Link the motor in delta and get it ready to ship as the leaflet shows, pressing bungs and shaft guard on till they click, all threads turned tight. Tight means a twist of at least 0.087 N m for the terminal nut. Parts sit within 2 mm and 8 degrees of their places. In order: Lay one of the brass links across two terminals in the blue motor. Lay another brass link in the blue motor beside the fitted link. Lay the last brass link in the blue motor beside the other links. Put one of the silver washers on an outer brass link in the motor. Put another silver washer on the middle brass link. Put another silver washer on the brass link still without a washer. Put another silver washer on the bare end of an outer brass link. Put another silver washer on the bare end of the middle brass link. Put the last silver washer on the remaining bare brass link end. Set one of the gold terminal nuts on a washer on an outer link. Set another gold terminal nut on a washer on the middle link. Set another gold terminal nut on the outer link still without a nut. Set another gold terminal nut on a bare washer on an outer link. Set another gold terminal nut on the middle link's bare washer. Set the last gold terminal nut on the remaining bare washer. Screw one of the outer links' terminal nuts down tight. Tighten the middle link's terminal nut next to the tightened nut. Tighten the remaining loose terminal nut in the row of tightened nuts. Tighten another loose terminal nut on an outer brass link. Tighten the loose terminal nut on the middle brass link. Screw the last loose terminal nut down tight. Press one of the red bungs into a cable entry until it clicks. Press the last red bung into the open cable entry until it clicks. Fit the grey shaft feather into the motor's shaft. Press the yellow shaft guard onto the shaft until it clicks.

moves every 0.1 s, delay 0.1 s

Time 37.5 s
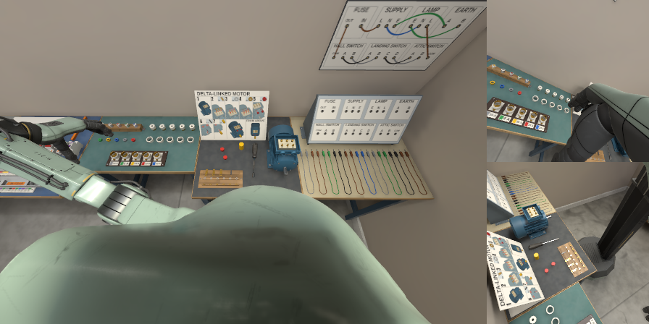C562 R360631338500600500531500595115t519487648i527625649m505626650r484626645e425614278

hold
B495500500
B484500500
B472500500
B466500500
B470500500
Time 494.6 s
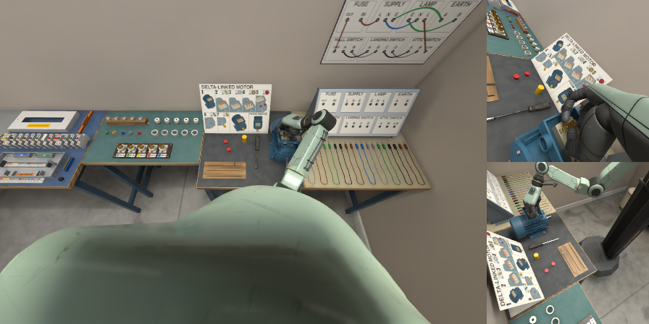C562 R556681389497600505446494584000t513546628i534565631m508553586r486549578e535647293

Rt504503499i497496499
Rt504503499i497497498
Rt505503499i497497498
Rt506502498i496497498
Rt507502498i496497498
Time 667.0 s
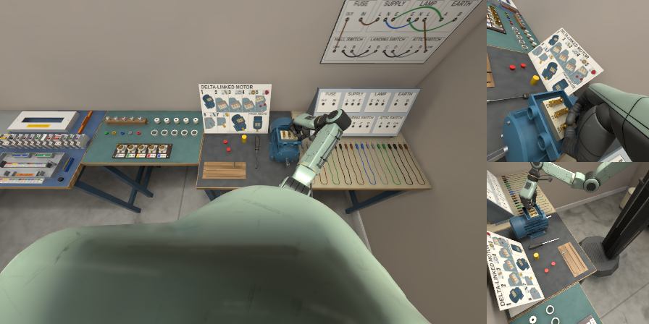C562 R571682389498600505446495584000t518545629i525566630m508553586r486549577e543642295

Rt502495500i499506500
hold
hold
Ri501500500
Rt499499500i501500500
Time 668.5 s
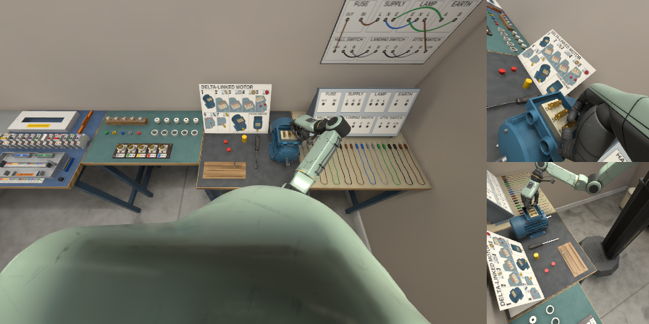C562 R570681389493599514456485589004t522540629i524573630m508553590r486548579e541646290

R500501500503504501500
hold
hold
hold
Rt500504500i501496500
Rt500505500i501495500
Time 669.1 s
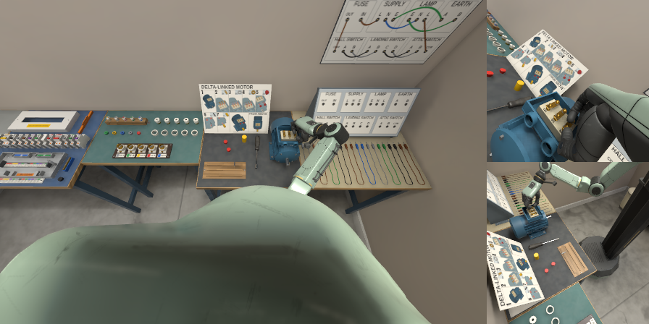C562 R570682389492598519463479591003t522540629i524573630m508553590r486548579e539649286

hold
Rt500503500i500495500
Rt500498500i500495500
Rt501505497i501494497m500500499r500500499
Rt502515491i503486490m500500496r500500497
Rt503523485i505479484r500500496
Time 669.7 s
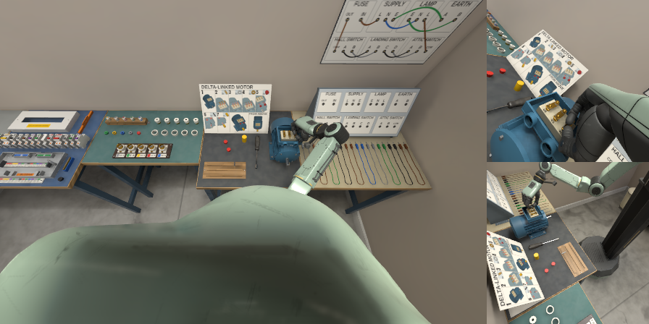C562 R570681389492598519463479591000t523543629i524567632m508553590r486548579e539649286

Rt503524485i504478483m500500496
Rt503525485i503476483m500500496r500500497
Rm500500496r500500497
Rt504525484i505476482m500500496r500500497
Rm500500496r500501497
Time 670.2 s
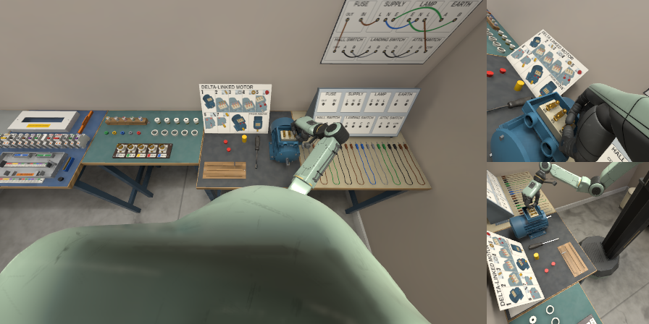C562 R571681389492598519463480591000t522544629i525567632m508553583r487549574e539649286

hold
Rm500500497r500501497
Rm500501497r500501497
hold
hold
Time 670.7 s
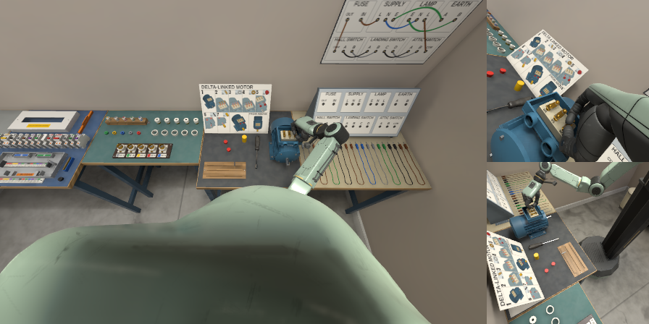C562 R570681389492598519463480591000t522544629i525567632m508553578r486550569e539649286

Rm500500499r500502499
hold
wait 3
R500500500500506500500
R500500500500511500500
R500500500501513500500
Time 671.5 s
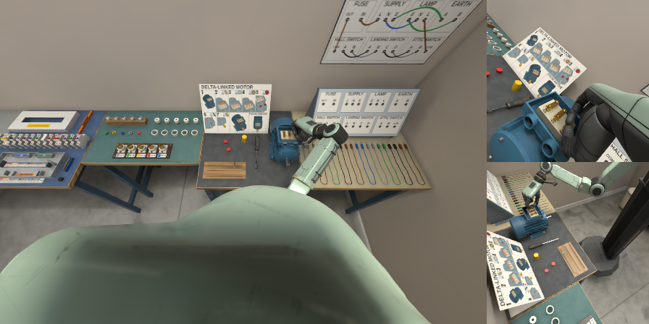C562 R570681389493598519468480593000t522544629i525567632m508554576r486552568e538650286

R500500500501514500500
R500500500500514500500
R500500500500514500500
R500500500500514500500
R500500500500514500500
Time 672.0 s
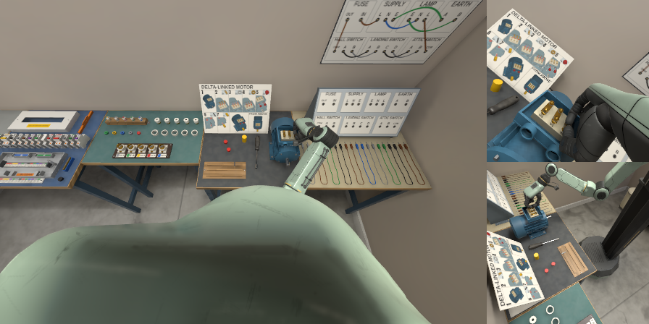C562 R571681389498598521493479598000t522544629i525567632m508554576r486552568e531654280

R500500500500514500500
R500500500500513500500
R500500500500513500500
R500500500500514500500
R500500500500514500500
